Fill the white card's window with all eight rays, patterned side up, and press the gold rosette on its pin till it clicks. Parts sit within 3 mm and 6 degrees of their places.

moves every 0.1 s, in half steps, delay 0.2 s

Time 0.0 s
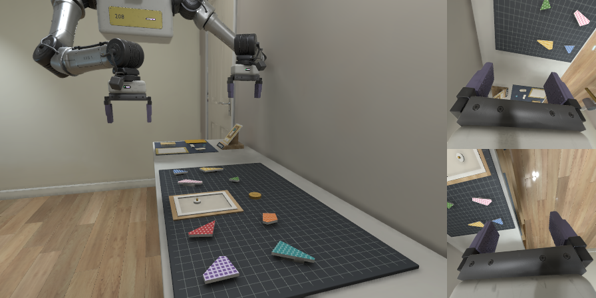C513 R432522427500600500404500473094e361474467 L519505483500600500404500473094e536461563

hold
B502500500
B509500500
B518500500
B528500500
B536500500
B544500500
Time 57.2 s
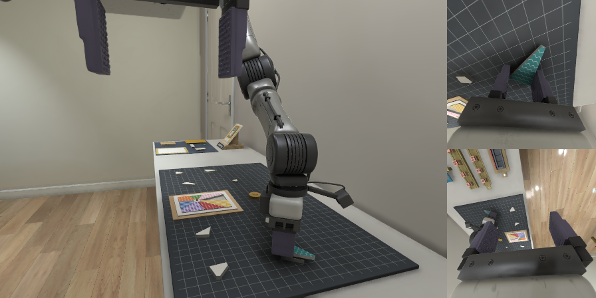C513 R487497301500600500404500473094e419453346 L529573353500600500470500404042e522491427

L474488557500562500500
L465494574500578500500
L462498579500586500500
L459500583500590500500e549482561
L459500583502590500500
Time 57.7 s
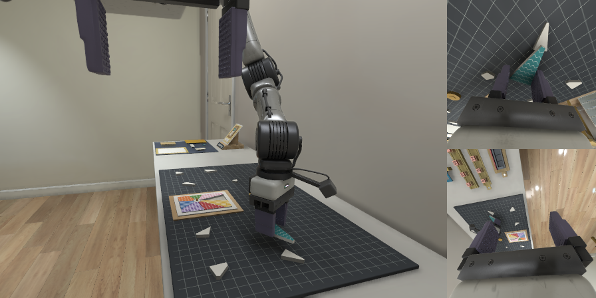C513 R487497301500600500404500473094e419453346 L523568365500600500432500426042e528491440

L461500583502592500500
L459500583500592500500
L461502585500592500500
L461502583500590502500
L460504581501590502500
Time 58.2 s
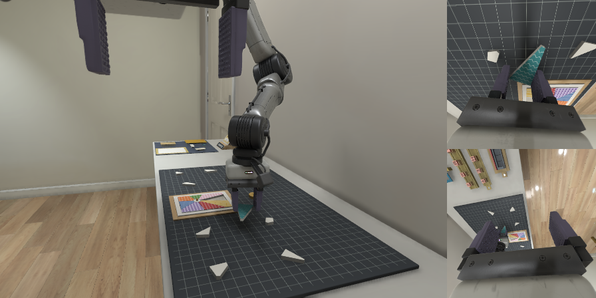C513 R487497301500600500404500473094e419453346 L512568387501600500400501502042e540485455

L460506579502588500500
L465508568500576500500
L474510555500562500500
L483512535500540500500
L491512518500520500500
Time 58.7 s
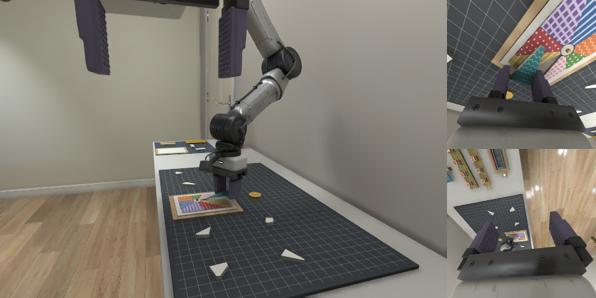C513 R487497301500600500404500473094e419453346 L502569408500600500431500573042e547480460

L497510505
L500510502500502500500
hold
L500504500
hold
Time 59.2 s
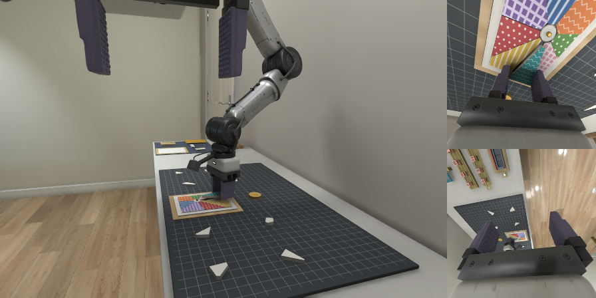C513 R487497301500600500404500473094e419453346 L499572413500600500447500585042e547479461

hold
hold
L500502500502500500500
L500506500
L500508500
hold
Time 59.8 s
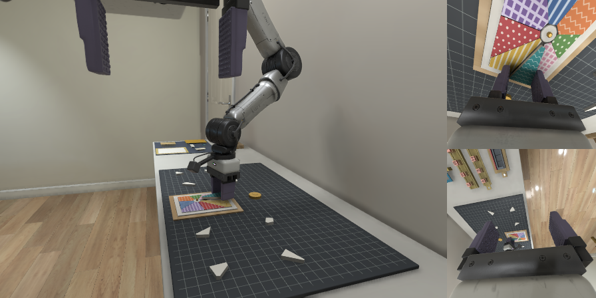C513 R487497301500600500404500473094e419453346 L499573413500600500448500585042e547480460

L496502499
L492502498
hold
L498502500500502500504
hold
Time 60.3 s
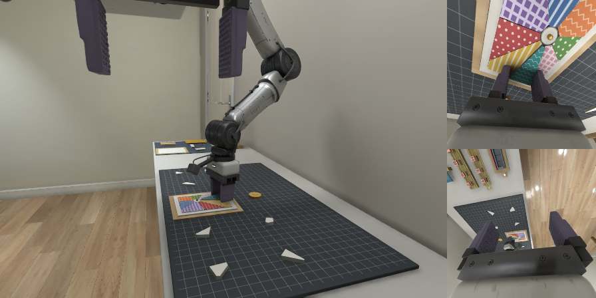C513 R487497301500600500404500473094e419453346 L499574413500600500448500585042e546480460

hold
hold
hold
hold
L500490500
L500480500500498500500
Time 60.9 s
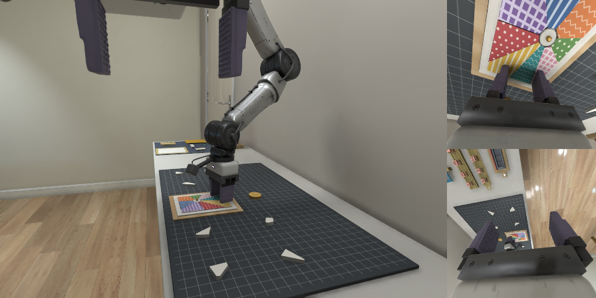C513 R487497301500600500404500473094e419453346 L498574413500600500448500586046e546481460

L506476501500490500500
L514478503500478500504
L529482509500458500500
L544484513500438500500
L556490516500422500500
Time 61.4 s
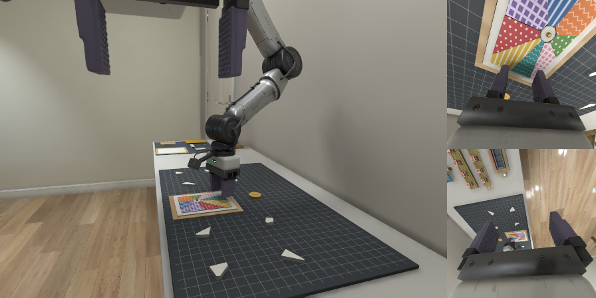C513 R487497301500600500404500473094e419453346 L500570413500600500442500581046e548479462

L562498517498414500500
L562504517499410498500e504484542
L562506517500410498500e499486537
L554506513500422500500e494492533
L542508512500438500500e491496529
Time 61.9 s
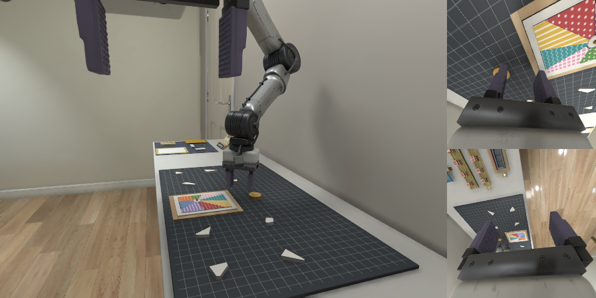C513 R487497301500600500404500473094e419453346 L514568417500600500403500524050e550474473

L525512508500460498500
L514512503500478498500
L506512501
L502510500
hold
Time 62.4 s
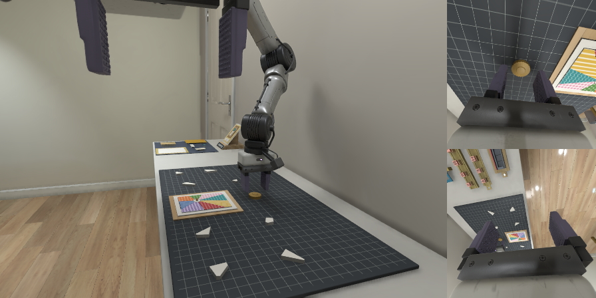C513 R487497301500600500404500473094e419453346 L524571420501600500403501474050e548474479

L498502500
hold
hold
L500508500
L500516500500500500495
L500518500
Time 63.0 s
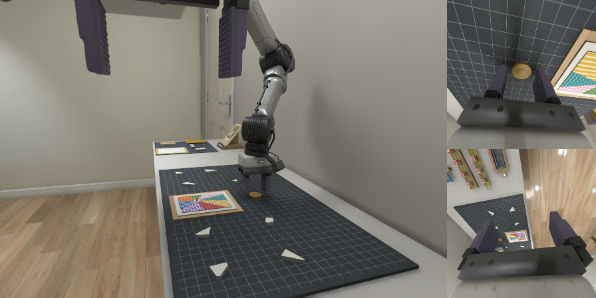C513 R487497301500600500404500473094e419453346 L524572420501600500403501474050e547474479

L500516500498500500492
L500510500
L500506500
L500502500
hold
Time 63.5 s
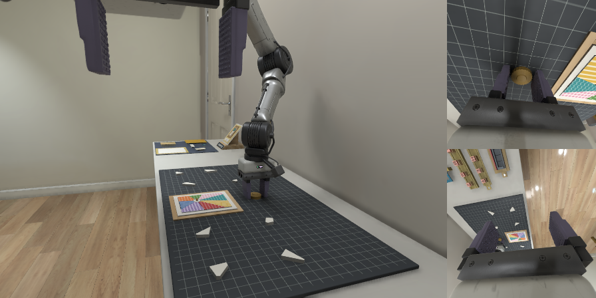C513 R487497301500600500404500473094e419453346 L524576420501600500403501474042e545476478

L500500500500500500485
L500500500
hold
hold
hold
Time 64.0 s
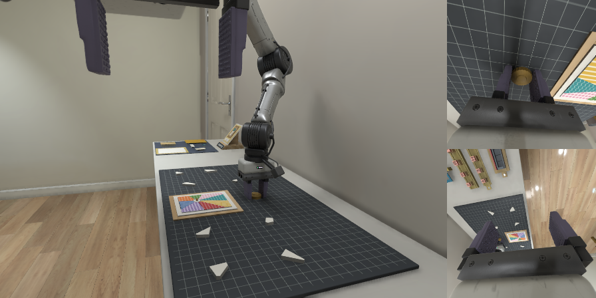C513 R487497301500600500404500473094e419453346 L524576420501600499403501474035e545476478

hold
L500488500
L496476499
L486472497
L469474492500502500500
L436478482500506500500
L403482474500508500500
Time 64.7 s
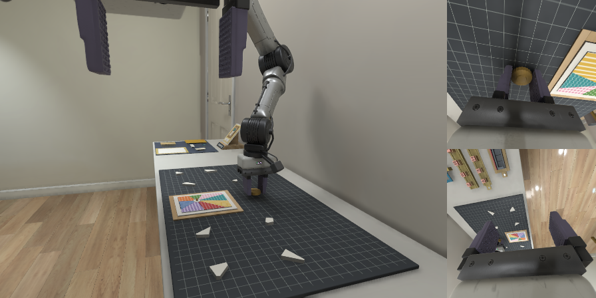C513 R487497301500600500404500473094e419453346 L523572420501600499403501474035e546475479

L375492465500510502500
L367500463501512502500
L379504466500510500500e429548464
L402506472500508500500
L438508485
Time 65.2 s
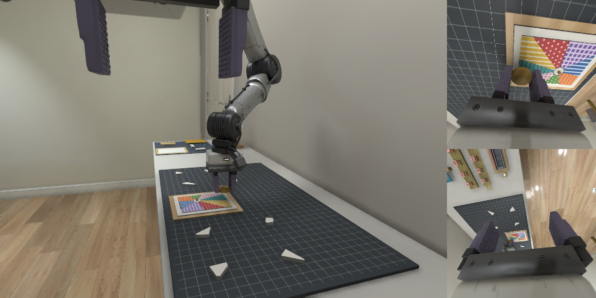C513 R487497301500600500404500473094e419453346 L497569413500600500402500482035e533484475

L469508492
L490508500500502500500
L498508500
L500506500
hold
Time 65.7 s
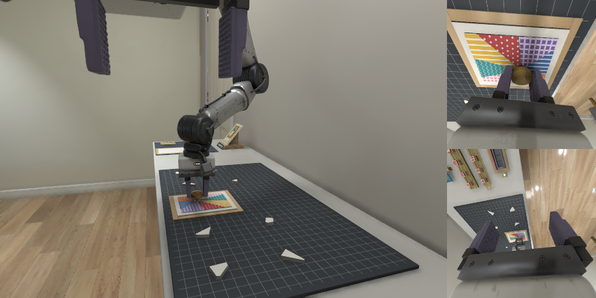C513 R487497301500600500404500473094e419453346 L482571409501600500401501486035e523490470

L500502500
hold
hold
hold
L500502500
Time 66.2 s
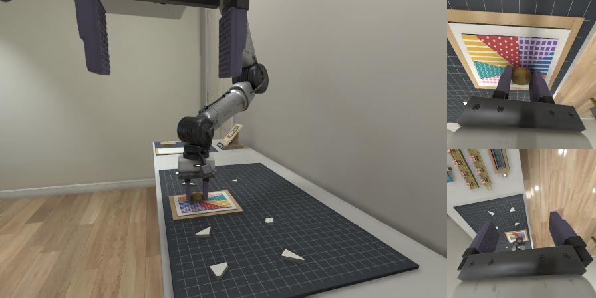C513 R487497301500600500404500473094e419453346 L482572409500600500401500486035e523490470

L500506500
L500508500
L500508500
L500506500
L500506500
L500506500
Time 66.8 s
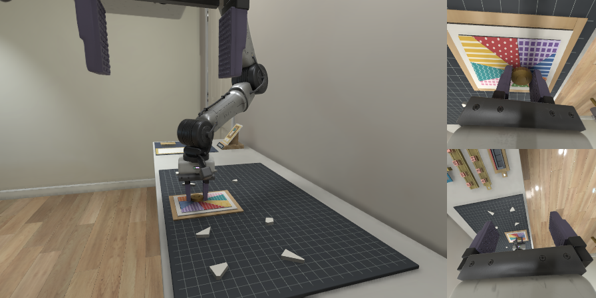C513 R487497301500600500404500473094e419453346 L481573409500600500401500486035e522490469

L500506498
L500508500
L500508500
hold
hold
L500504500
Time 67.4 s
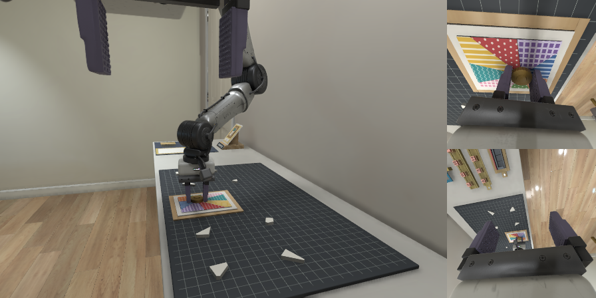C513 R487497301500600500404500473094e419453346 L482574409501600500401501486035e522491469

L500500500502498500510
L500500500502498500506
L500500500500500500500
hold
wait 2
L500498500500500500509
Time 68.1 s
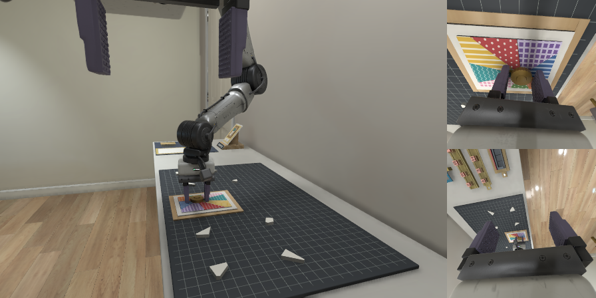C513 R487497301500600500404500473094e419453346 L481574409501600500401501486045e522491469

L500492500
L500480500
L500454500
L500428500
L500416500
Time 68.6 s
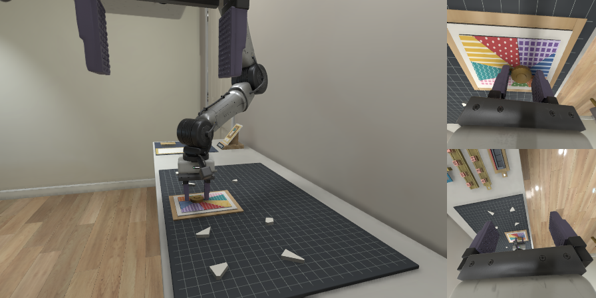C513 R487497301500600500404500473094e419453346 L482572409501600500401501486048e523490470

L500420500
L500442500
L500468500
L500488500
hold
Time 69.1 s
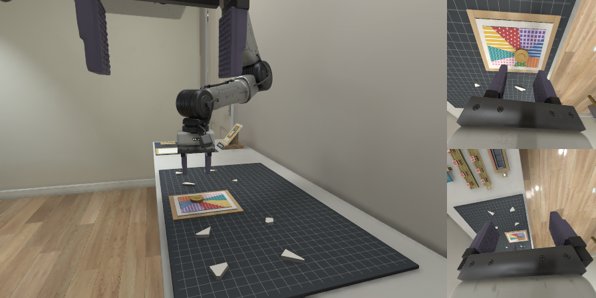C513 R487497301500600500404500473094e419453346 L482553409501600500401501486050e527488473

L500500500
hold
hold
hold
hold
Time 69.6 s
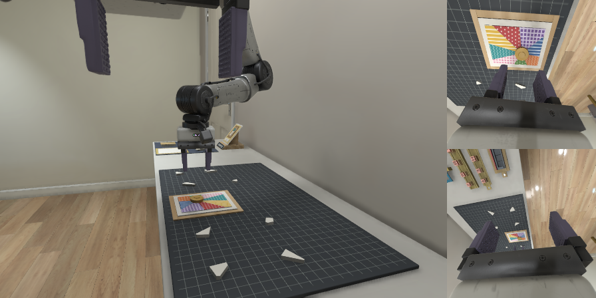C513 R487497301500600500404500473094e419453346 L482552409501600500401501486050e527487474

hold
hold
hold
hold
hold
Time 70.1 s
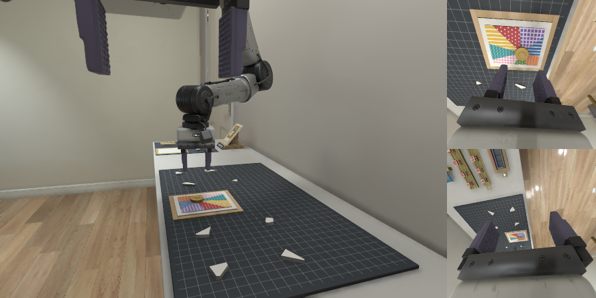C513 R487497301500600500404500473094e419453346 L482552409501600500401501486050e527487474

done
